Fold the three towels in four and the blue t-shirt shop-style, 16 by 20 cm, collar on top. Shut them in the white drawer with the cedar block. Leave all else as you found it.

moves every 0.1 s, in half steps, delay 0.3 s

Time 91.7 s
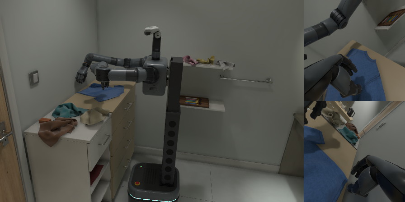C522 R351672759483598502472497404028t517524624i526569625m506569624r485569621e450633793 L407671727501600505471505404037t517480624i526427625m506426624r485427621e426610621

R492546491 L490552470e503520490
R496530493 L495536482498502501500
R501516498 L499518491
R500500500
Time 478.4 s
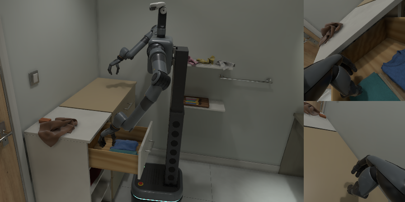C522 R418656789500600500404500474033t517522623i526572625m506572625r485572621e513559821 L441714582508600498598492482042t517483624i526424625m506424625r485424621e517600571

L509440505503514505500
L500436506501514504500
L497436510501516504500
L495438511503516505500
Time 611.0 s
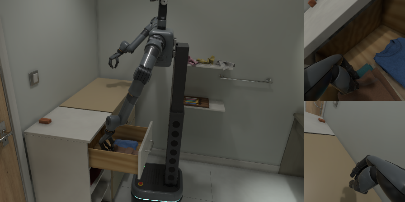C522 R418641790500600500404500473008t517535623i525559624m506559624r486559620e511542820 L442726582537593493591463484003t513471624i523453624m506449626r487452621e490595577

hold
hold
hold
hold
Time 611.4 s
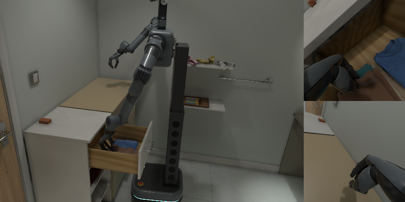C522 R418641790500600500404500473008t517535623i525559624m506559624r486559620e511542820 L442726582537593493591463484003t513471624i523453624m506449626r487452621e490595577

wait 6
L504492499
L511484497
L520476496500498500500
L524470497
L529468494501498502500
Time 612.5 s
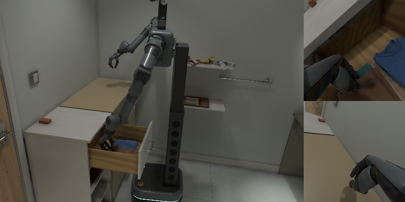C522 R418641790500600500404500473008t517535623i525559624m506559624r486559620e511542820 L442726582537593493591463484003t513471624i523453624m506449626r487452621e491594576

L531466495
L535466494501500502500
L533466494
L535468494501500502500
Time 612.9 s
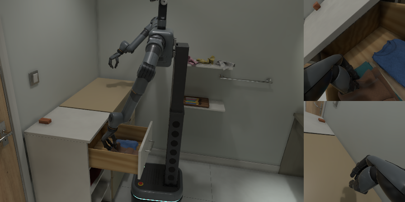C522 R418641790500600500404500473008t517535623i525559624m506559624r486559620e511542820 L447719581536593494592463485003t513471624i523453624m506449626r487452621e497589572

L533468495501500504500
L535468494501500504500
L538468493501500504500
L540470493503500505500
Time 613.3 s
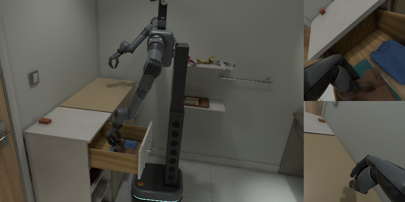C522 R418641790500600500404500473008t517535623i525559624m506559624r486559620e511542820 L455712579534594494592465485003t513471624i523453624m506449626r487452621e505582569

L537472495503500505500
L538470493501500504500
L538470493500500506500
L533474494500498506500
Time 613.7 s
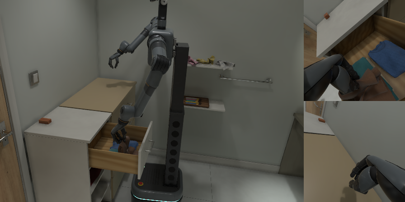C522 R418641790500600500404500473008t517535623i525559624m506559624r486559620e511542820 L463705578531595495594469484003t513471624i523453624m506449626r487452621e516576568

L529478494503498505500
L522484496
L516490496499500502500
L507494498
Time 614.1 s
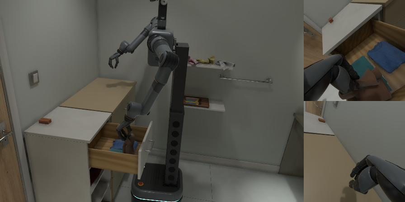C522 R418641790500600500404500473008t517535623i525559624m506559624r486559620e511542820 L469699577527596495595472484003t513471624i523453624m506449626r487452621e527571568

hold
L500500500
hold
hold
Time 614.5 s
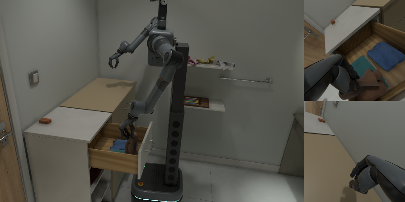C522 R418641790500600500404500473008t517535623i525559624m506559624r486559620e511542820 L474696576525597496595474484003t512471624i523453624m506449626r487452621e532569569

hold
hold
L493500502
L484502504501500498500
L475506505
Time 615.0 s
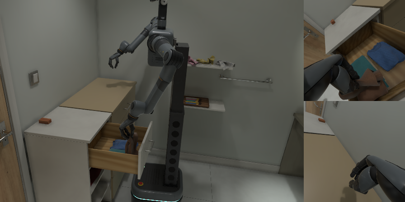C522 R418641790500600500404500473008t517535623i525559624m506559624r486559620e511542820 L474695576525597496595474484003t512471624i523453624m506449626r487452621e532569569

L469508505501502498500
L467508506499502496500
L465510506
L465512506501500498500
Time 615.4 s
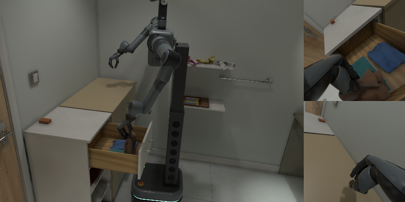C522 R418641790500600500404500473008t517535623i525559624m506559624r486559620e511542820 L470696577526596496595473484003t512471624i523453624m506449626r487452621e528569569

L467516506501500496500
L467518506499500496500
L467520506
L469522507499500498500
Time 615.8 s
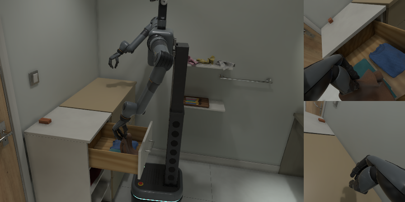C522 R418641790500600500404500473008t517535623i525559624m506559624r486559620e511542820 L462699578529596496594471484003t512471624i523453624m506449626r487452621e519571567

L471524506499500498500
L473524506
L475526505
L477528506500500500500
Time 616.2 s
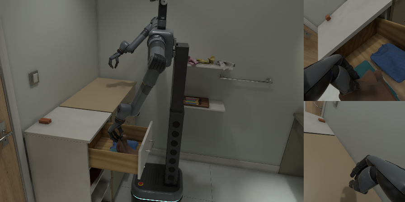C522 R418641790500600500404500473008t517535623i525559624m506559624r486559620e511542820 L455704580531595495593468484003t512471624i523453624m506449626r487452621e510575567

L477530506
L478530504
L478532504
L480532504
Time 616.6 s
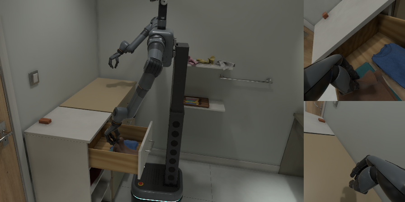C522 R418641790500600500404500473008t517535623i525559624m506559624r486559620e511542820 L451709580532595495593468484003t513471624i523453624m506449626r487452621e505581569

L480530504
L480530504499500502500
L480530504501500504500
L482528503501500504500
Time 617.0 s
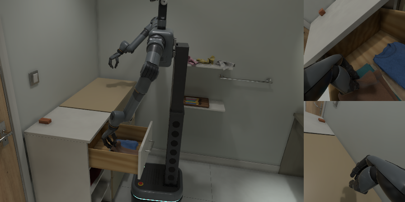C522 R418641790500600500404500473008t517535623i525559624m506559624r486559620e511542820 L446717581532595495593468484003t512471624i523453624m506449626r487452621e500588572

L484522504501500504500
L489516503500500506500
L491510501
L498506501
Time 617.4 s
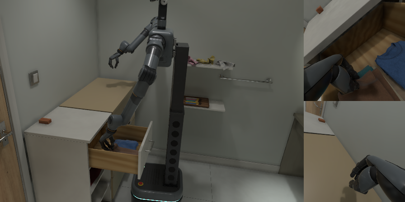C522 R418641790500600500404500473008t517535623i525559624m506559624r486559620e511542820 L442724582530595496594470484003t513471624i523453624m506449626r487452621e497595575

hold
hold
hold
hold
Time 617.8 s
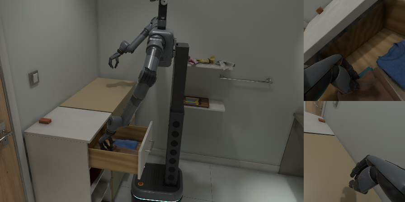C522 R418641790500600500404500473008t517535623i525559624m506559624r486559620e511542820 L440726583528596496595472484003t513471624i523453624m506449626r487452621e498599577

L498500499501500502500t506479494i499508497m500506496r500498500
Lt505492498i501493501m500494499r499492500
L498498499501500502500t504506500i502477502m500483500r498474502
L498498499501500504500t504512500i502474501m500479500r497472501
L498498499500500506500t503514500i502477498m500483498r498481499
L498498499t501509500i501488498m500489498r499494498
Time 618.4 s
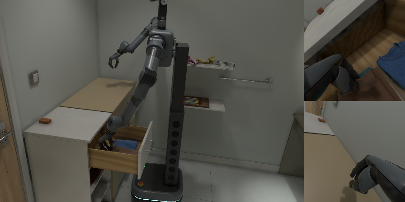C522 R418641790500600500404500473008t517535623i525559624m506559624r486559620e511542820 L440726582527596496595473484005t513471624i524451624m506447626r487450621e498599577

L498496499501500504500t500503500i500496499m500495499
L498496499500500506500m500498500
L498498499501500504500t500499500
L498496499501500504500t500499500
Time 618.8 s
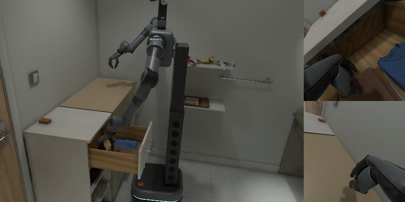C522 R418641790500600500404500473008t517535623i525559624m506559624r486559620e511542820 L439726582524597496596476483041t517482624i526424625m506426624r485424621e501600577

L496494499501500504500
L499496502501500504500
L498496501501500504500
L499494502501500504500
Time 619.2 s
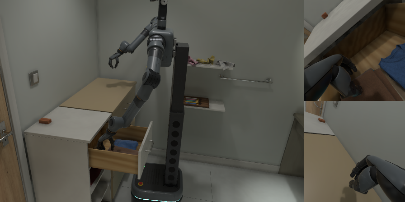C522 R418641790500600500404500473008t517535623i525559624m506559624r486559620e511542820 L438725582520598497597480483042t517483624i526424624m506424624r485424621e504601578

L500494500501500504500
L498494499501500504500
L498494499
L500494500501500502500
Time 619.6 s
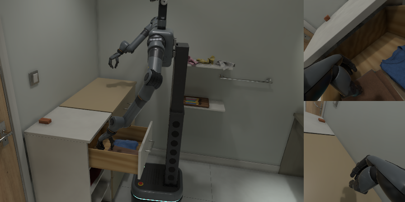C522 R418641790500600500404500473008t517535623i525559624m506559624r486559620e511542820 L438724582517599497597483483042t517482624i526424624m506424624r485424621e507602578

L500496500
L499498502
L498498499499500502500
hold
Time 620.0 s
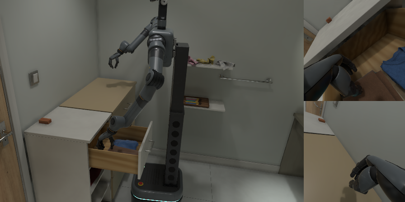C522 R418641790500600500404500473008t517535623i525559624m506559624r486559620e511542820 L438722582514599498598486483042t517482624i526424624m506424624r485424621e509602578

L502500501
hold
L502498501
R498496499500502500500 L502484499501500502500
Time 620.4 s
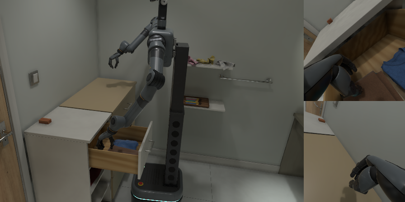C522 R418641790500600500404500473008t517535623i525559624m506559624r486559620e511542820 L437722582513599498598487483042t517482624i526424624m506424624r485424621e509602578

R496494501 L507466498501500504500
R496492501 L513446498500500506500
R496490501 L519434500502500507500
R495488503 L527424500502500507500
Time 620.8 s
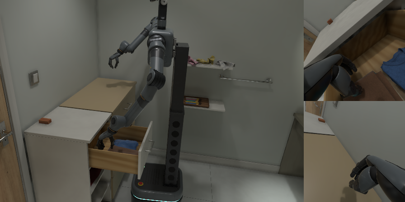C522 R418641790500600500403500474008t517535623i525559624m506559624r486559620e511542820 L438721583512599498598487483042t517482624i526424624m506424624r485424621e511602578

R495490503 L529420503502498507500
R493490502 L517416505504494507500
R491488501 L504412507506488506500
R491486501 L493412508507484504500
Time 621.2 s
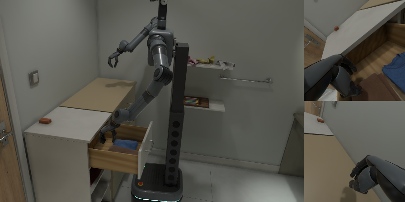C522 R417639790500600500403500474008t517535623i525559624m506559624r486559620e511541820 L440709582508600499598492483042t517482624i526424624m506424624r485424621e521592574

R491486501 L487416509507482504500e521450492
R491488501 L483428509507478504500e520462496
R494490500 L478440510507474504500
R496492501 L472448508508472502500
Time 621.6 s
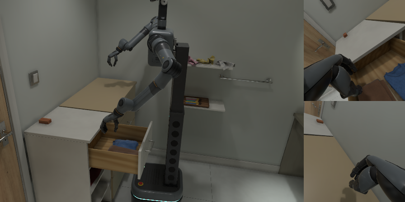C522 R415637790500600500403500474008t517535623i525559624m506559624r486559620e511541820 L443690584503600502599497489042t517482624i526424624m506424624r485424621e531580572

R495492503 L468454509506470502500
R493492502 L463460512506470502500
R494494500 L456462514506470502500
R496494499 L452464512506470502500
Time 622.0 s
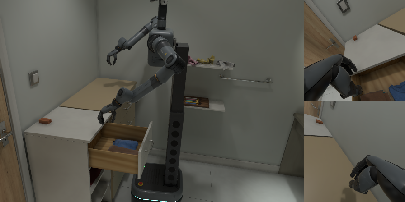C522 R414634790500600500403500474008t517535623i525559624m506559624r486559620e511540819 L439675586499600507600500507042t517482624i526424624m506424624r485424621e535575571

R496494501 L452466512506470502500
R496494501 L450466512506472502500e471526499
R498494501 L450466512506472502500e463522497
R498494501 L450464514506470502500
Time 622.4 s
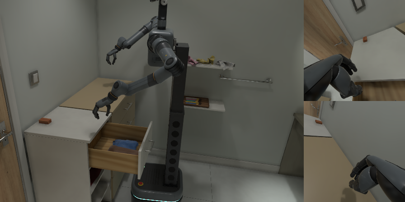C522 R413633791500600500403500474008t517535623i525559624m506559624r486559620e511540819 L428665589495599512595501532042t517482624i526424624m506424624r485424621e533580572

R496494501 L450462514505470504500
R496494501 L448462513505470504500
R498496501 L448462513505470504500
R498496501 L446462513505470506500
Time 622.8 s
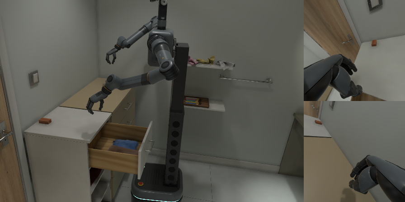C522 R412631791500600500403500474008t517535623i525559624m506559624r486559620e511540819 L417658592491599515585500553042t517482624i526424624m506424624r485424621e526586572

R496494499 L444462512505472506500
R496494499 L441462513503472505500
R496494501 L441464515503470505500e426526515
R496494501 L439464515505470506500
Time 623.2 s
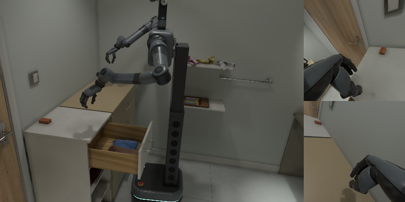C522 R411630791500600500403500474008t517535623i525559624m506559624r486559620e511540819 L406649595484597516571500571042t517482624i526424624m506424624r485424621e516594574

R496494501 L435464514505472504500
R496494501 L433464515503472503500
R496494501 L431464514503474505500
R496494501 L428464516500476506500
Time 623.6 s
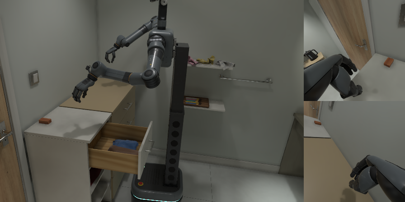C522 R410629791500600500403500474008t517535623i525559624m506559624r486559620e511540819 L392641597477596514553500585042t517482624i526424624m506424624r485424621e501600577

R496492501 L426466515501476504500e414498541
R498492501 L429470514501478504500e421492540
R498494501 L438474512501482504500e434492538
R498496501 L453480511501486504500e451492531
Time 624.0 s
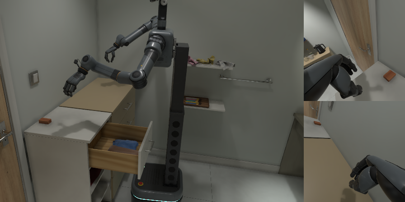C522 R409628791500600500403500474008t517535623i525559624m506559624r486559620e510539819 L379634600472595512537499593042t517482624i526424624m506424624r485424621e482604585

L469486507501490502500
L484492504
hold
hold
